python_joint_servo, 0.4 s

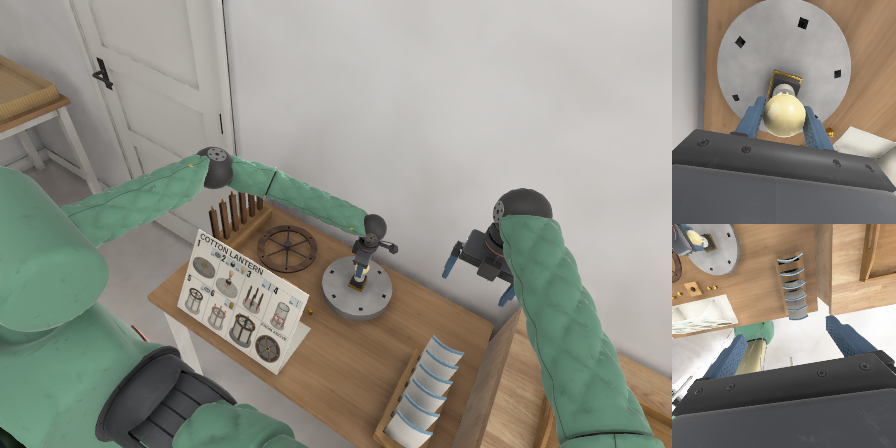R joints 3 113 10 115 116 -91 27, 569 -551 1350, 0 0 -100, 0 -100 0, 110. L joints 85 -1 -106 68 -90 73 -13, 814 -248 898, 0 0 -100, -99 -13 0, 50. Torso joints 769. Base. Camera 2 -463 1981, 63 26 -73, 49 -86 11
right.servo_j([0.049, 1.973, 0.174, 2.006, 2.022, -1.589, 0.466])
right.gripper.move(0.110)
left.servo_j([1.475, -0.021, -1.849, 1.191, -1.566, 1.272, -0.218])
left.gripper.move(0.050)
torso.move(0.769)
base.move(0.000, 0.000, 0.000)

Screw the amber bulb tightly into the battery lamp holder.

right.servo_j([0.049, 1.972, 0.173, 2.007, 2.021, -1.588, 0.467])
left.servo_j([1.478, -0.022, -1.854, 1.190, -1.560, 1.270, -1.137])
left.gripper.move(0.046)
torso.move(0.770)
